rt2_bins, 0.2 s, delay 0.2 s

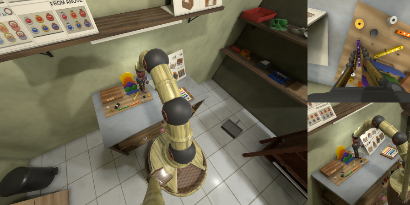R 689 -78 36, 0 0 -100, -35 94 0, 9. Base. Camera 41 157 868, 46 -26 -85, -49 -87 0

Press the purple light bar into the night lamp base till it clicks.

0 128 128 137 128 128 128 255 128 128 128
